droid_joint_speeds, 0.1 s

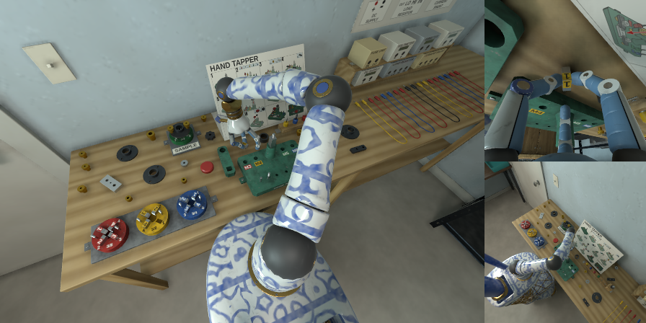R joints 47 59 66 96 -61 81 115, 505 -87 28, -19 -18 -97, 20 -97 14, 40, tips 0 -12 146, 13 8 147, -48 28 147. Torso joints 522. Base. Head -22 55. Camera 7 124 676, 53 -21 -82, -37 -93 0

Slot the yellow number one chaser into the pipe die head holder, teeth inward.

[0.03, -0.13, 0.07, -0.03, 0.12, 0.09, -0.07, 0.83, 0.000, 0.000, 0.000, 0.000, 0.000, 0.000, 0.000, 0.000, 0.000, 0.001, 0.000, 0.000, 0.00, 0.00, 0.00]
